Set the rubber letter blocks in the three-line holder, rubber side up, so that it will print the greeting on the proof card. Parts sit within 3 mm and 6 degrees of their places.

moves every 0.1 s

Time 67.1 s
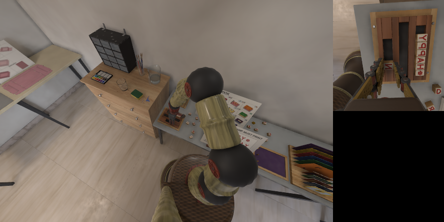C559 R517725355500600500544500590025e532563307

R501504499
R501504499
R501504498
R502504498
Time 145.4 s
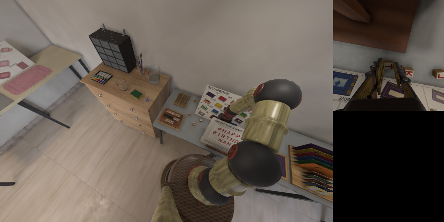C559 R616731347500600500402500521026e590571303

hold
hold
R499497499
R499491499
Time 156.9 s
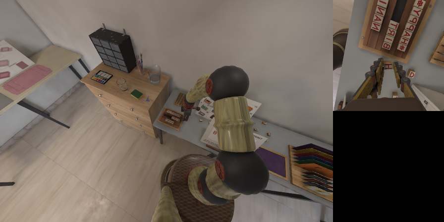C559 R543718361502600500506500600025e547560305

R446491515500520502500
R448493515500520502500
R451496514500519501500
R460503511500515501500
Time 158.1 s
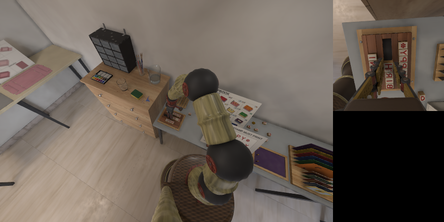C560 R513722369500600500544500590025e531567311

hold
hold
hold
R501499498
R501500497500498501500
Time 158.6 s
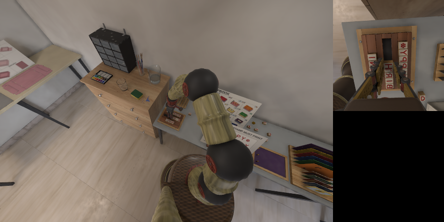C560 R513722369500600500544500590025e531567311

R501501497
R501502498
R501504499
R500505499
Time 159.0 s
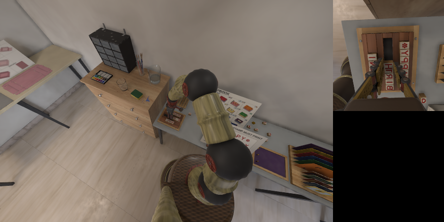C560 R513724369500600500543500590025e531568312

R500504499
R501503499
R501503499
R501504499
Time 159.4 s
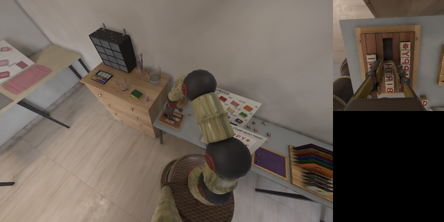C560 R513726369500600500543500590025e531570313

R501505499
R502504498
R502503498
hold
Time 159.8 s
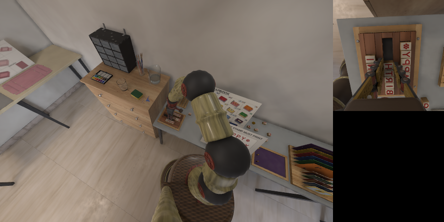C560 R513728369500600500543500590025e531571314

hold
R501500498500500500510
R501500498500500500506
hold
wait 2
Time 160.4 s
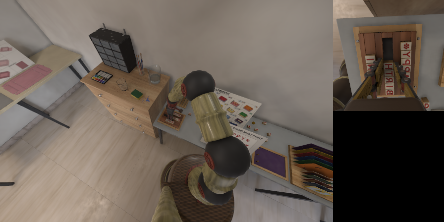C560 R513729369500600500543500590030e531571314

hold
R501496499
R501490499
R502483499500501500507
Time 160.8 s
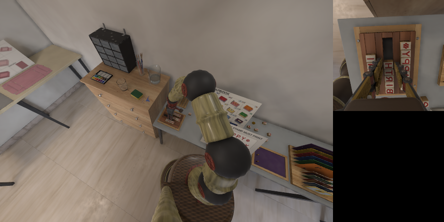C560 R514726368500600500543500590031e531570313

R506481500500505500500
R512481502500511500500
R522484504500520500500
R531487506500528500500
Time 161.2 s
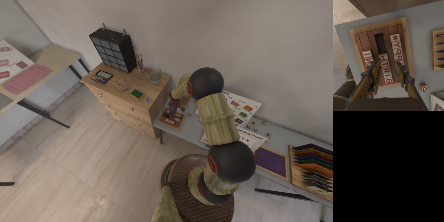C559 R520720370500600500561500579038e535566311

R536491507500533500500
R539494508500536500500
R540497508500537499500
R540497508500537499500
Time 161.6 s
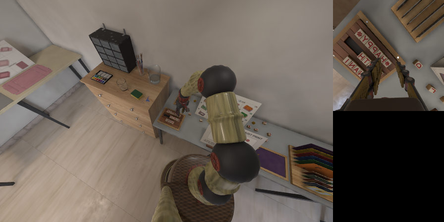C560 R536718374500600500593500538038e543565311

R540497508500537499500
R540498508500537500500
R539500507500536500500
R536503507500533499500
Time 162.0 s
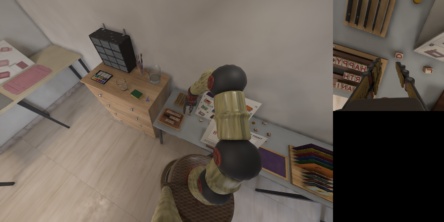C560 R552718378499600500599501485038e552566313

R529508506500527499500
R520512503500519499500
R510513501501510499500
R504511500
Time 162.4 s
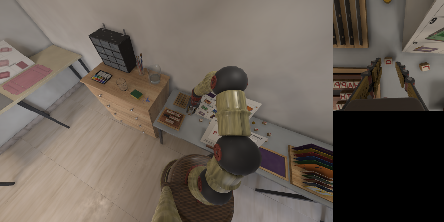C560 R559724379500600500592500462038e556570316

hold
R500500499500500500500
hold
hold
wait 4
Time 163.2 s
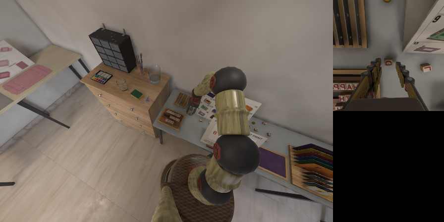C560 R559725379500600500592500462038e556571317

R501502499
R501507498
R501510498
R500510499
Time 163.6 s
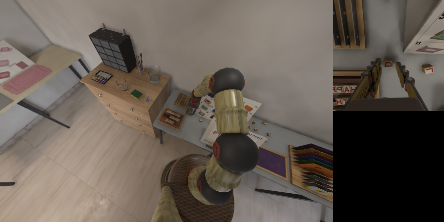C560 R559728379500600500592500462038e557573319

R500508500
R500505499500500500482
R501502498
hold
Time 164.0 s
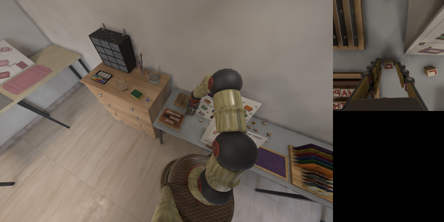C560 R559731379500600500592500462038e557575320

hold
hold
hold
hold
hold
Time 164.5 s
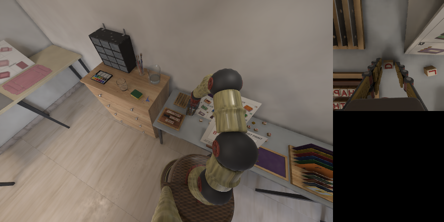C560 R559731379500600500592500462032e557575320

hold
hold
hold
hold
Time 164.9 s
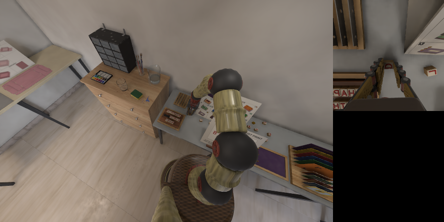C560 R559731379500600500592500462025e557575320

R501497499
R501491499
R500484499500499500500
R495480498500495500500
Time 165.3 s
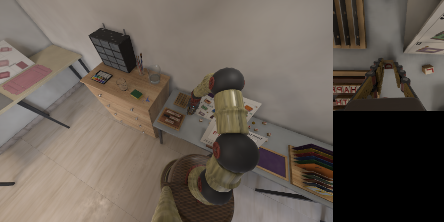C560 R559727379500600500593500463025e556573319

R488480497500489500500
R477482496500480500500
R468484494500473500500
R461486493500468501500
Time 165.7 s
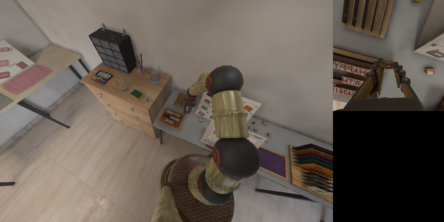C560 R547720377501600500600499494025e551567315

R459489492500465501500
R458491493500463501500
R458492493499463501500
R458491493499464501500
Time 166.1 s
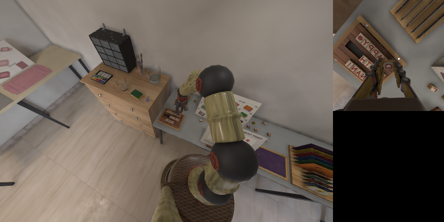C560 R530717375500600500589500546025e542565312

R459492492500464501500
R459494492500465501500
R462498492500467501500
R469504494500473501500
